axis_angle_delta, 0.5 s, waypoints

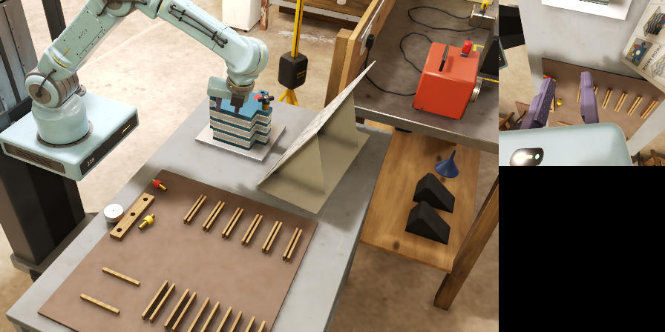R 596 84 232, -22 19 -96, 92 35 -14, 37. Base. Camera 1027 -869 962, -28 69 -66, 91 40 4

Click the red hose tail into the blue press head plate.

position: -5.7 -10.1 -8.9; rotation: 0.48 0.31 0.82 32.3
base: 0.0 0.0 0.0
